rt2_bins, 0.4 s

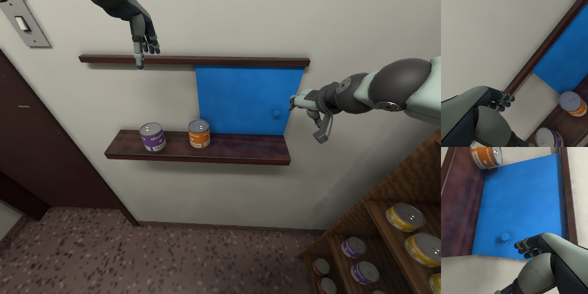R 579 -222 173, 41 -37 -84, 77 64 10, 81, tips 13 -10 103, 18 89 104, 3 90 105, -11 90 102. L 549 183 340, 0 0 -100, -100 0 0, 81, tips 13 10 103, 18 -89 104, 3 -89 105, -11 -90 102. Camera 136 3 475, 71 3 -70, 5 -100 0

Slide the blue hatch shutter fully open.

0 152 117 97 91 113 173 0 128 128 128 128 128 128 128 128 128 128 128 128 128 128 128 128 128 128 0 128 128 128 128 128 128 128 128 128 128 128 128
